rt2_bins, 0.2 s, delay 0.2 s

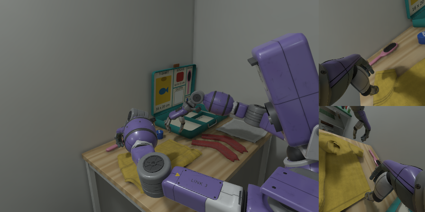R 729 -132 92, 9 0 -100, 71 70 7, 40, tips 15 19 124, 21 74 125, 4 74 125, -12 74 122. L 769 149 92, 9 0 -100, -100 0 -9, 39, tips 15 -20 124, 21 -74 125, 4 -74 125, -12 -75 122. Base. Camera 36 592 581, 71 -63 -33, -67 -74 -2

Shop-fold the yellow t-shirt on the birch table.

0 128 128 128 128 128 128 149 128 128 128 128 128 128 128 128 128 128 128 128 128 128 128 128 128 128 152 128 128 128 128 128 128 128 128 128 128 128 128 140 128 128
